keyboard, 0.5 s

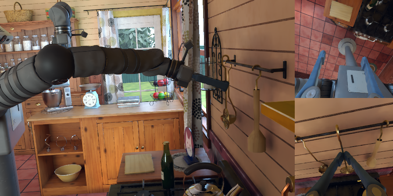R 243 151 990, 93 37 1, 1 0 -100, 3. L -363 94 1340, 0 100 0, 16 0 -99, 124. Camera 1382, -1 18 98, 100 7 0

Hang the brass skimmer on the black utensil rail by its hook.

R> d41 f5 w1 k1 q1 x3
